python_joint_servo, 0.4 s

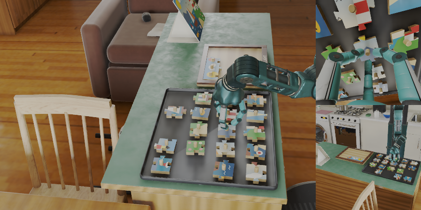R joints -14 11 108 -38 -101 -123, 455 27 49, 0 0 -100, -55 83 0, 22, tips 0 -19 153, 17 10 153, -17 10 152. Torso joints 674. Base. Camera 618 1096 879, 5 -82 -57, -100 0 -7
arm.servo_j([-0.252, 0.197, 1.888, -0.670, -1.765, -2.148])
arm.gripper.move(0.022)
arm.move_thumb(0.000, -0.019, 0.153)
arm.move_index(0.017, 0.010, 0.153)
arm.move_middle(-0.017, 0.010, 0.152)
torso.move(0.674)
base.move(0.000, 0.000, 0.000)

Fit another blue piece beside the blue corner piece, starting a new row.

arm.servo_j([-0.252, 0.184, 1.839, -0.664, -1.715, -2.108])
arm.gripper.move(0.010)
arm.move_thumb(0.000, -0.013, 0.152)
arm.move_index(0.012, 0.007, 0.152)
arm.move_middle(-0.011, 0.007, 0.152)
